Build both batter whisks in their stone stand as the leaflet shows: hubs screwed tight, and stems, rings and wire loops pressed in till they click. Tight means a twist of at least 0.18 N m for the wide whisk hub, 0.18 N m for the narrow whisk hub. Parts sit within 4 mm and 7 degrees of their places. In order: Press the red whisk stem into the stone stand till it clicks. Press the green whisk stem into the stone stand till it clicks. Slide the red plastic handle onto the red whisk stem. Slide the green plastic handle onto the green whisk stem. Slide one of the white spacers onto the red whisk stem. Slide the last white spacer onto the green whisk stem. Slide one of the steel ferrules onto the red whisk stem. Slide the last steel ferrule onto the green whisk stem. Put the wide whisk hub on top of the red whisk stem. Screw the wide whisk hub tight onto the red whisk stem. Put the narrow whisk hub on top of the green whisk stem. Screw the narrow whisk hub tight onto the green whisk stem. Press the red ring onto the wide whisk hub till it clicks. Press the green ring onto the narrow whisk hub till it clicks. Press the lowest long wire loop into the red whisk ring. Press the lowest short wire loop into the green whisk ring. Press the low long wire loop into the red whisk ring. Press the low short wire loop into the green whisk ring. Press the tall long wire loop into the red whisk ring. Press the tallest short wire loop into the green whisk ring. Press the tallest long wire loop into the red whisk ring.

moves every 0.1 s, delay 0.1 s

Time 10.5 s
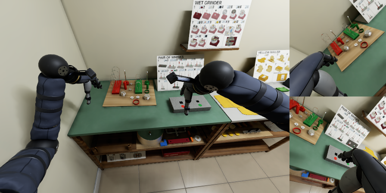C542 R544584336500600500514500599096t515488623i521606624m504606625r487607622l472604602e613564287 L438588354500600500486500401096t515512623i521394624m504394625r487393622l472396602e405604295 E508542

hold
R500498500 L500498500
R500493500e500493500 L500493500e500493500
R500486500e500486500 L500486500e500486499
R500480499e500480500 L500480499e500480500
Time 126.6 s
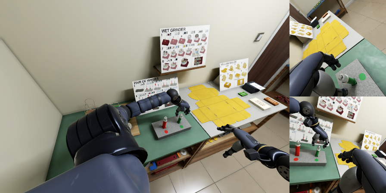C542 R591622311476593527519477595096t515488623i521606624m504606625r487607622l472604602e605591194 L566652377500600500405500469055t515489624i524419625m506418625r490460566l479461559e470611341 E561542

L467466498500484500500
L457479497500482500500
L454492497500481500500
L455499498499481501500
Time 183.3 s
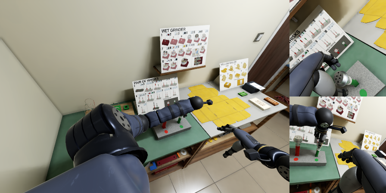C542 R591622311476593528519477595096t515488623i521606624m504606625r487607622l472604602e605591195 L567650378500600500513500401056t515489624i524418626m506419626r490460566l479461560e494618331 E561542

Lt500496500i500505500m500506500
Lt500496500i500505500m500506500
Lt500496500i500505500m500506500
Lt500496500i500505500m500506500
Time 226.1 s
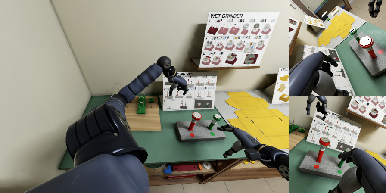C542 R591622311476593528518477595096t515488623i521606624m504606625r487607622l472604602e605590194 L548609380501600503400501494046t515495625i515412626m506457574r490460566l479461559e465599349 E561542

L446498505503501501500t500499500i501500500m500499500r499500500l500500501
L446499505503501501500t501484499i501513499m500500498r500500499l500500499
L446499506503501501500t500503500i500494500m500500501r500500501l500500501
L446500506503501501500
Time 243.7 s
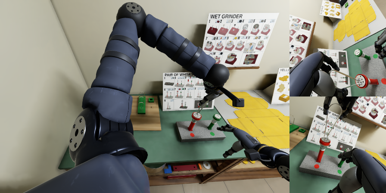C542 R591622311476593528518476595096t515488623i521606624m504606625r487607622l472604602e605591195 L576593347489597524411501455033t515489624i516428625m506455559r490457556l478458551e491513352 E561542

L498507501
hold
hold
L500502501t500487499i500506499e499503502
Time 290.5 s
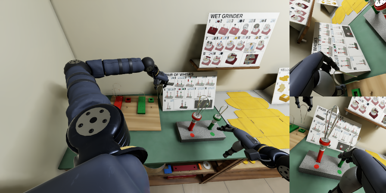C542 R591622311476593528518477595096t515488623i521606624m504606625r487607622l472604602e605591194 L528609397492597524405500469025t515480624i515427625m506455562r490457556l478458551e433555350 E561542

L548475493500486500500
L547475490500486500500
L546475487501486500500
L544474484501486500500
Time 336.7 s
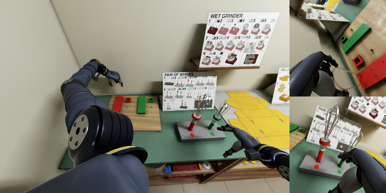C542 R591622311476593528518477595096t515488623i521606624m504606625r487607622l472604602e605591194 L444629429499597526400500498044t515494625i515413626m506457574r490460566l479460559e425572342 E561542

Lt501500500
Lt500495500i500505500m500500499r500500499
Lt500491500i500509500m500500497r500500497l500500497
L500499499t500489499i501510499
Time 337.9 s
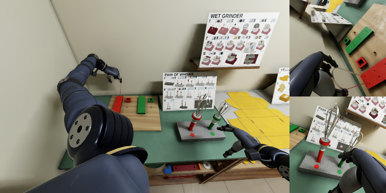C542 R591622311476593528518477595096t515488623i521606624m504606625r487607622l472604602e605591195 L444620428499597526400500498039t515491624i514416625m506456566r491460559l479460553e424570342 E561542

hold
Lm500499498r499499499l500499499
L501498499
L508488494
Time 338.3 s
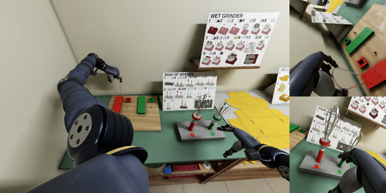C542 R591622311476593527518477595096t515488623i521606624m504606625r487607622l472604602e605591194 L444619429499597525400500498039t515491624i514416625m506456564r490459557l479459552e424569342 E561542

L517477488500501500500r500499499l500499499e490504489
L527471482500502500500
L535469477500502500500
L538469475500502500500
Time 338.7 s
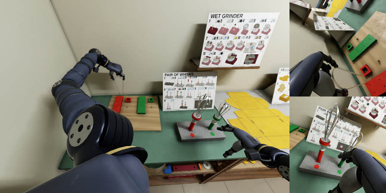C542 R591622311476593527518477595096t515488623i521606624m504606625r487607622l472604602e605591194 L453609423500597526400500500040t515491624i514416625m506455563r490458556l478458551e420571338 E561542

L539470475500502500500
L540472475499503499500
L540473475499503499500
L541473475500503500500e503498504
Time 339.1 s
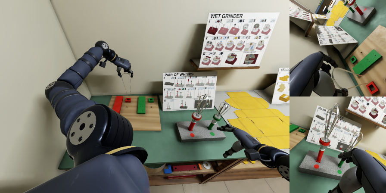C542 R591622311476593527518477595096t515488623i521606624m504606625r487607622l472604602e605591195 L471596412501597526400500504040t515491624i514416625m506455563r490458556l478458551e417570335 E561542

L541473474500503500500
L541472474499504499500
L541473474499504499500
L541473475500503500500
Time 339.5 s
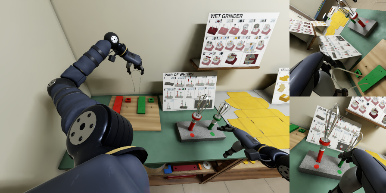C542 R591622311476593527518477595096t515488623i521606624m504606625r487607622l472604602e605591195 L489584401502597526400500509040t515491624i514416625m506455563r490458556l478458551e418568337 E561542

L540473475500503500500
L540473475500504500500e517491517
L541472475500504499500
L541472475499503499500
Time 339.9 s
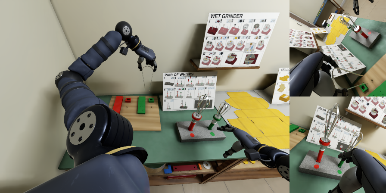C542 R591622311476593528518477595096t515488623i521606624m504606625r487607622l472604602e605591195 L507572390503597526401499514040t515491624i514416625m506455563r490458556l478458551e424563343 E561542

L541473474499503500500
L541473474500504500500
L541473474500504500500t499488499i502512499r500499500
L540473474500503500500
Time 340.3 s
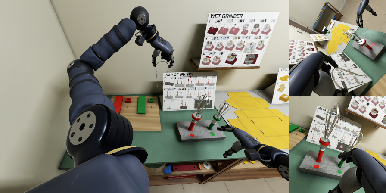C542 R591622311476593527518477595096t515488623i521606624m504606625r487607622l472604602e605591194 L525560378505597525402500519040t515491624i514416625m506455563r490458556l478458551e435556352 E561542

L540473475500503500500
L541473475500503499500
L541473474500503499500
L541474474500503500500e538473507
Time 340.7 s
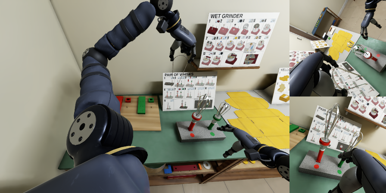C542 R591622311476593527518477595096t515488623i521606624m504606625r487607622l472604602e605591194 L543549367506597525403500523040t513491624i516416625m506455563r490457556l478458551e450546359 E561542

L542475474500503500500
L543477473t502488500i500511500
L543483472500502499500
L541496474500503499500
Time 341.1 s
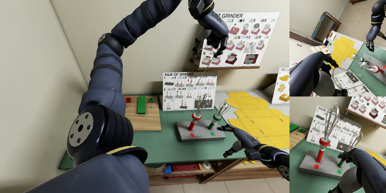C542 R591622311476593527518477595096t515488623i521606624m504606625r487607622l472604602e605591195 L562538356506597525404499527040t514490624i515416625m506455563r490457556l478458551e468534361 E561542

L536512478
L521532487e508506502
L506548496e491515504
L498555501e484521505
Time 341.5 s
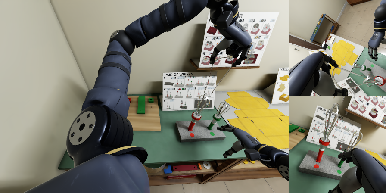C542 R590622311476593528518476595096t515488623i521606624m504606625r487607622l472604602e605591195 L574547348507597525404500529040t514490625i515416626m506455563r490457556l478458551e479532361 E561542

L497556501e486521504
L499554500
L501550499
L500541499
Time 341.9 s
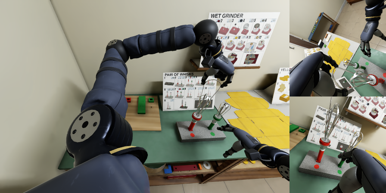C542 R591622311476593527518477595096t515488623i521606624m504606625r487607622l472604602e605591194 L574571348507597524404500529040t515490625i515416626m506455563r490457556l478458551e474540363 E561542

L499530500
L499516500
hold
hold
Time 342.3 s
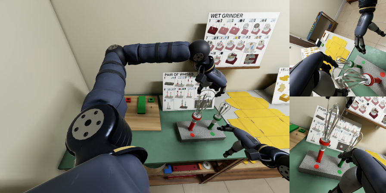C542 R591622311476593527518477595096t515488623i521606624m504606625r487607622l472604602e605591194 L574582348508597524404500529040t515490625i515416626m506455563r490457556l478458551e472545363 E561542

hold
hold
L500501500
L501502500
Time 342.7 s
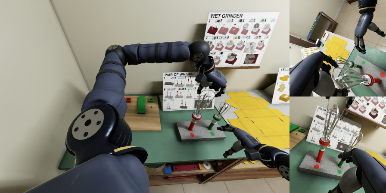C542 R591622311476593528518477595096t515488623i521606624m504606625r487607622l472604602e605591195 L574582348508597524404500529040t515490625i515416626m506455563r490457556l478458551e471545363 E561542

L501503500
L500502500
hold
hold
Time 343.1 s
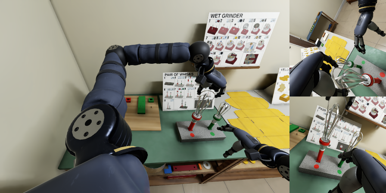C542 R591622311476593528518477595096t515488623i521606624m504606625r487607622l472604602e605591195 L574583348508597524404500529040t515490625i515416626m506455563r490457556l478458551e471546363 E561542

L500501499
L500502499500499500500
hold
L500501500
L499502500
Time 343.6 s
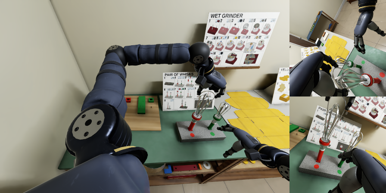C542 R591622311476593528518477595096t515488623i521606624m504606625r487607622l472604602e605591194 L574583348507597525404500528040t515490625i515416626m506455563r490457556l478458551e472546363 E561542

L499503500
L500504500
L500504500
hold
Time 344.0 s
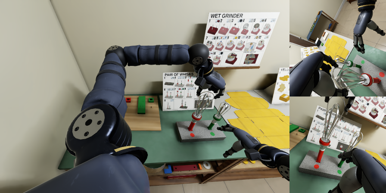C542 R591622311476593528518477595096t515488623i521606624m504606625r487607622l472604602e605591194 L574585348507597525404500528040t515490625i515416626m506455563r490457556l478458551e471546363 E561542

hold
hold
L500504499
L500508499
L500510500
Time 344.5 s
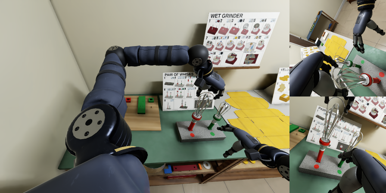C542 R591622311476593528518476595096t515488623i521606624m504606625r487607622l472604602e605591195 L574586348507597524404500528040t515490625i515416626m506455563r490457556l478458551e471547363 E561542

L500511500
L499513499
L500515500
L500513501
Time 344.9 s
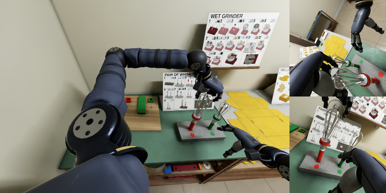C542 R591622311476593528518476595096t515488623i521606624m504606625r487607622l472604602e605591195 L574589348508597525404501528041t513491625i515416626m506455563r490457556l478458551e471548364 E561542

L499515501
hold
hold
L499508502e499497500
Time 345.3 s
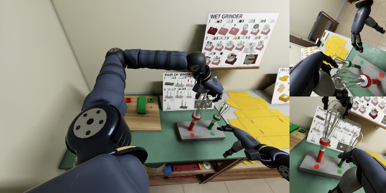C542 R591622311476593528518476595096t515488623i521606624m504606625r487607622l472604602e606591195 L575590348509596525404502528041t513492625i515417626m506455562r490457556l478458551e471548364 E561542

L499502502
L499499502
L499497501
L499496500
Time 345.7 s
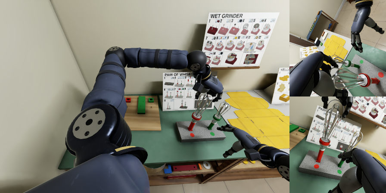C542 R591622311476593528518477595096t515488623i521606624m504606625r487607622l472604602e605591194 L574590348508597524404501528041t514492625i515416626m506455562r490457556l478458551e471547363 E561542

hold
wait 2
Lt500494500i500506500
Lt499500500i499500500
Lt500502500i500499500
